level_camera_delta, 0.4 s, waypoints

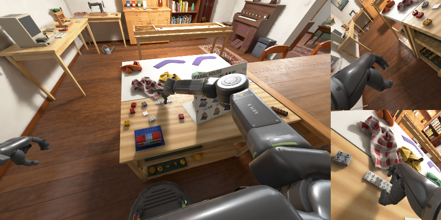R -6 565 590, 0 100 0, -24 0 97, 28, tips 16 17 107, 16 77 108, 6 44 74, -10 40 66, -22 39 59. L -497 456 155, 0 100 0, 14 0 -99, 42, tips 15 -18 124, 24 -75 125, 7 -75 126, -10 -41 66, -21 -39 60. Base. Head -13 46. Camera 587, 1 75 66, 100 -1 0

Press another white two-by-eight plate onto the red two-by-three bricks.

R500527499500500500499t500500499i500500500m500500500r500500501l500500500 L500500500t500500500i500499500m500500500r500500500l500500500 B500500500
